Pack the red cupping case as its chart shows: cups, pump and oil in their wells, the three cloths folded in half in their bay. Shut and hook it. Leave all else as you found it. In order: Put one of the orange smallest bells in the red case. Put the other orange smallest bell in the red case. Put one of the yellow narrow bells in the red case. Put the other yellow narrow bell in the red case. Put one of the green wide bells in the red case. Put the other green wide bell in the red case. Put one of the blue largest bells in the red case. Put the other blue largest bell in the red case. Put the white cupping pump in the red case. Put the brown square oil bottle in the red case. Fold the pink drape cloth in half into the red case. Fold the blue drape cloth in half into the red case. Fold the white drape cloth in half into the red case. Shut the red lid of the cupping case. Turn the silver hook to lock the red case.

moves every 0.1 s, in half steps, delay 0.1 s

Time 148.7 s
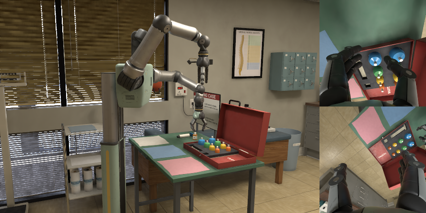C509 R566521653500600500518500598126t500425645i523574647m500574647r477574647e502444607 L576620757499600500600501505053t500536645i523466647m500466647r477466646e534519807

L480496558500536500500
L478496560500536500500
L478496560500536500500
L478496558502536502500
L478496558502536502500
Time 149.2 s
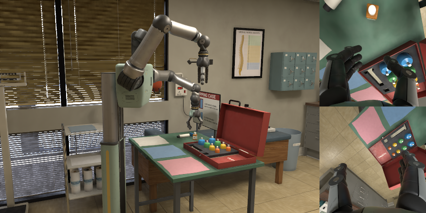C509 R566521653500600500518500598126t500425645i523574647m500574647r477574647e502444607 L570619775500600500595500468053t500536645i523466647m500466647r477466646e519518817

L480496558500536500500
L478496560500536500500
L478496560500536500500
L478496560502538502500
L478498558502538502500
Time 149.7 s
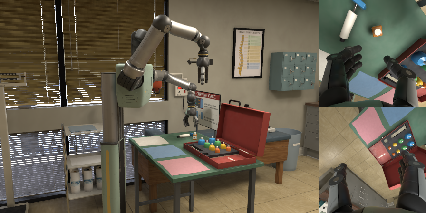C509 R566521653500600500518500598126t500425645i523574647m500574647r477574647e502444607 L565619790500600500580500440053t500536645i523466647m500466647r477466646e508518823

L478502560500536500500
L479508562500534500500
L480522558500532500500
L481534555500530500500
L482540549502524500500
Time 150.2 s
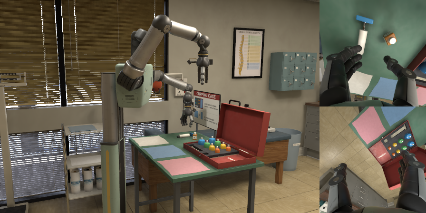C509 R566521653500600500518500598126t500425645i523574647m500574647r477574647e502444607 L560623807500600500556500417053t500536645i523466647m500466647r477466646e498518826

L484536538502518500500
L489526525500514500500
L492516518500510500500
L496506509
L496500501
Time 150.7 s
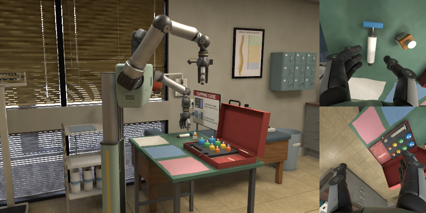C509 R566521653500600500518500598126t500425645i523574647m500574647r477574647e502444607 L557631816500600500544501410053t500536645i523466647m500466647r477466646e496519826

hold
hold
L498506498
L498516498
L496526499
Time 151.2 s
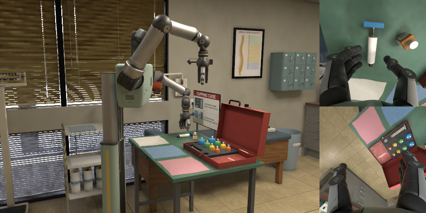C509 R566521653500600500518500598126t500425645i523574647m500574647r477574647e502444607 L557633816500600501544501410053t500536645i523466647m500466647r477466646e497519826

L494532501
L496534501
L498530498
L498528498
L495528497
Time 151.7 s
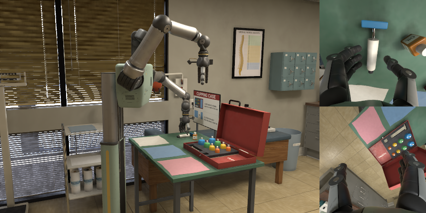C509 R566521653500600500518500598126t500425645i523574647m500574647r477574647e502444607 L557642816500600501544501410053t500536645i523466647m500466647r477466646e501521825

L498522498
L498516498
L498508498
hold
hold
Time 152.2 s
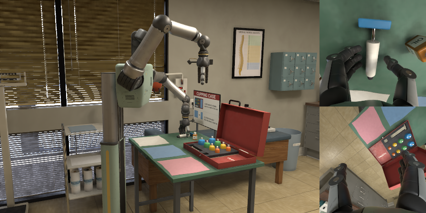C509 R566521653500600500518500598126t500425645i523574647m500574647r477574647e502444607 L556647816500600501544501410053t500536645i523466647m500466647r477466646e503522824

hold
L498498498
Lt500496500i500504500m500504500r500503500
Lt500495500i500505500m500505500r500505500
Lt500495500i500505500m500505500
Lt500495500i500505500m500505500r500504500
Lt500495500i500505500m500505500r500504500
Lt500495500i500505500m500505500r500504500
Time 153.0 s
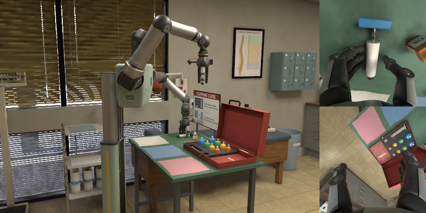C509 R566521653500600500518500598126t500425645i523574647m500574647r477574647e502444607 L556647816500600501544501410040t500530645i523472647m500472647r477472646e503522824

Lt500495500i500505500m500505500r500504500
Lt500495500i500505500m500505500r500504500
Lt500495500i500505500m500505500r500504500
Lt500495500i500505500m500505500r500504501
Lt500495500i500505500m500505500r500504501
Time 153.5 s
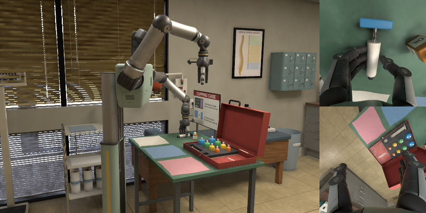C509 R566521653500600500518500598126t500425645i523574647m500574647r477574647e502444607 L556647816500600501544501410028t500524645i523478647m500478647r477477646e503522824

Lt500499500i500501500m500501500r500505500
Lr500506500
Lt500496499i500503499m500503499r500502499
Lt500490496i500506498m500506498r500504498
Lt500484494i500509497m500509497r500506497
Lt500483493i500509497r500508497
Lt500484495
hold
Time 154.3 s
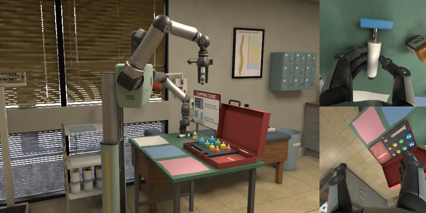C509 R566521653500600500518500598126t500425645i523574647m500574647r477574647e502444607 L556647816500600501544501410024t500522645i523480647m500480647r477480646e503522824

Lm500509498
hold
L498492498
L498480498
L498466498
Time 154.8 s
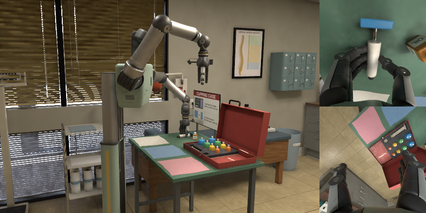C509 R566521653500600500518500598126t500425645i523574647m500574647r477574647e502444607 L556646816500600501544501410024t500522645i523480647m500480647r477480646e502522824

L500452498
L500442500
L498440498
L497442497
L499448494500498500500
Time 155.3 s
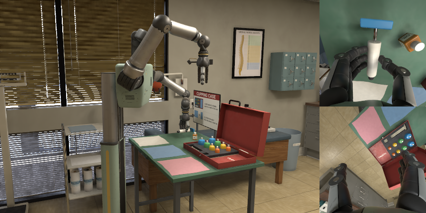C509 R566521653500600500518500598126t500425645i523574647m500574647r477574647e502444607 L556632816500600501544501410024t500522645i523480647m500480647r477480646e495519826

L501458485500492500500
L499470476500486500500
L500478461500480500500
L501488447500472500500
L499494439500468500500
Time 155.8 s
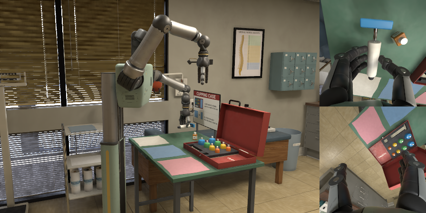C509 R566521653500600500518500598126t500425645i523574647m500574647r477574647e502444607 L557624811500600501553500415024t500522645i523480647m500481647r477480646e493518827

L499496437500466500500
L501496438498466498500
L501494438498466498500
L499494439500468500500
L499496437500466500500
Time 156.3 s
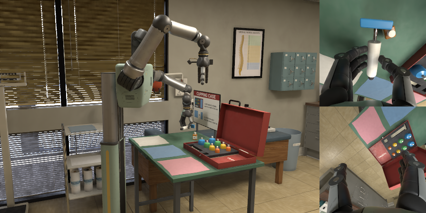C509 R566521653500600500518500598126t500425645i523574647m500574647r477574647e502444607 L557623793500600500579500438024t500522645i523480647m500481647r477480646e501519825

L499496437500466500500
L501496438500466500500
L501496438500468498500e542500485
L501494436500468498500e544494484
L501494436498466498500e543500481
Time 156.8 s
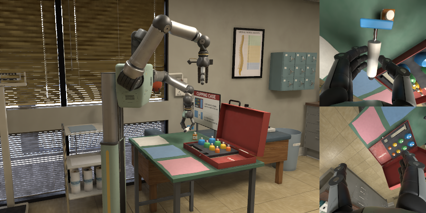C509 R566521653500600500518500598126t500425645i523574647m500574647r477574647e502444607 L558623778500600500593500463024t500522645i523480647m500481647r477480646e509520822

L499496437498464500500
L497496439500466500500
L501494438500466500500
L501494438500466500500
L499496439500466500500
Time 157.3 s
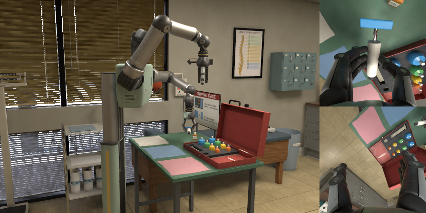C509 R566521653500600500518500598126t500425645i523574647m500574647r477574647e502444607 L558622759500600500600500498024t500522645i523480647m500480647r477480646e524521814

L499496437498468500500
L499496439498468498500
L501498438500470498500
L504502442500478500500e550504455
L507506439500484500500
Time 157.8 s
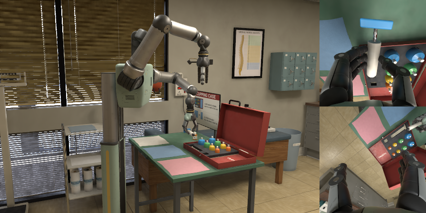C509 R566521653500600500518500598126t500425645i523574647m500574647r477574647e502444607 L559622743500600500596500527024t500522645i523480647m500480647r477480646e536523804

L512508440500488500500
L513514438500492500500
L514516440500494500500
L511518448
L510522459500496498500
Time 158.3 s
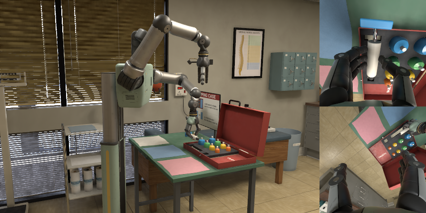C509 R566521653500600500518500598126t500425645i523574647m500574647r477574647e502444607 L563626727500600500593500536024t500522645i523480647m500481647r477480646e547527790

L506528470
L505532476
L502530481498500500500
L501524487
L500516492m500510496r500507498
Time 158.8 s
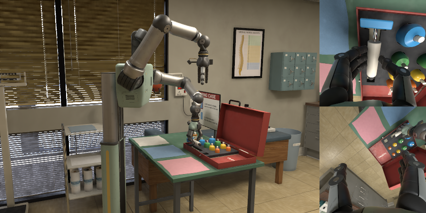C509 R566521653500600500518500598126t500425645i523574647m500574647r477574647e502444607 L565634720500600499593500538024t500522645i523480647m500480647r477480646e550532784

L499506496
hold
hold
L498500500
L500502502
L500504502
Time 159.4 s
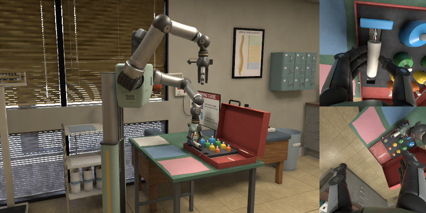C509 R566521653500600500518500598126t500425645i523574647m500574647r477574647e502444607 L565636719500600499593500538023t500522645i523480647m500481646r477480646e550533784

L498506500e505498493
L498508498
L498510498
L498512498
L498510498
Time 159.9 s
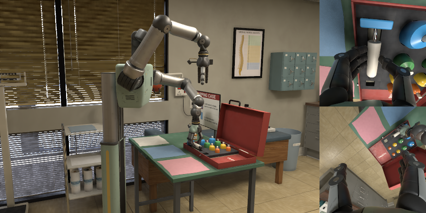C509 R566521653500600500518500598126t500425645i523574647m500574647r477574647e501444607 L566639720500600499593500538023t500522645i523480647m500481646r477480646e551534783

L498506498
L498504498
hold
hold
hold
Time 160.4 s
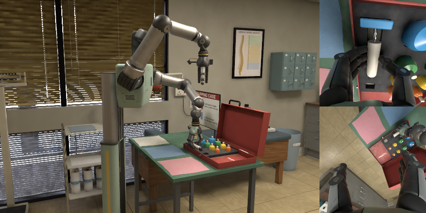C509 R566521653500600500518500598126t500425645i523574647m500574647r477574647e502444607 L566641720500600499593500538023t500522645i523480647m500481646r477480646e551534783

Lt500492497i500504499m500505499r500504499
Lt500501500i500501500m500501500r500501500
Li500499500m500499500r500499500
hold
Lt500500499i500498500m500499500r500498500
L498500498t500501500i500498500m500498500
Lt500505500i500495500m500494500r500495500
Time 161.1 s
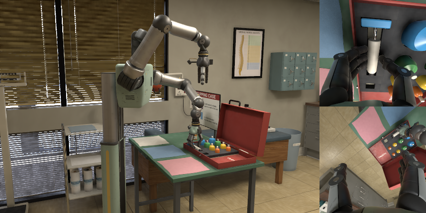C509 R566521653500600500518500598126t500425645i523574647m500574647r477574647e502444607 L566641720500600499593500538026t500523645i523479647m500479647r477479647e551534783

Li500495500r500495500
hold
hold
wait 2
L498486500t500503500i500497500m500497500r500497500
L498472500t500506500i500494500m500493500r500493500
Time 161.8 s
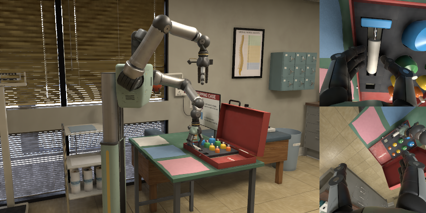C509 R566521653500600500518500598126t500425645i523574647m500574647r477574647e502444607 L566641720500600499593500538037t500528645i523474647m500474647r477474647e551535783

L498456498t500509500i500491500m500491500r500491500
L498446498502500500500
L498442502
L500442508500502500500
L503452522500508500500e494458520
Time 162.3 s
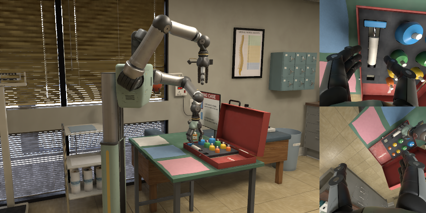C509 R566521653500600500518500598126t500425645i523574647m500574647r477574647e502444607 L566629720500600500593500538053t500536645i523465647m500465647r477465647e551529785

L503462540502514500500e489454525
L506476566502522500500e471464547
L508488586500528502500
L509492598500532502500
L510494602502534500500
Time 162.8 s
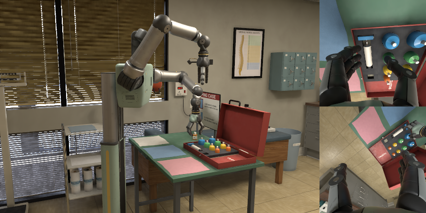C509 R566521653500600500518500598126t500425645i523574647m500574647r477574647e502444607 L568621734500600500598500522055t500537645i523465647m500465647r477465647e544520797

L510494602502534500500
L509494600502534500500
L509494600502534500500
L509494598502534502500
L509496600502532502500
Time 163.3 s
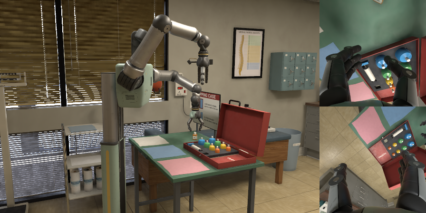C509 R566521653500600500518500598126t500425645i523574647m500574647r477574647e502444607 L571620765500600500599500487055t500537645i523465647m500465647r477465647e524518814

L509500596502528500500
L509508590502522500500
L508518582502514500500
L504522565
L503522553
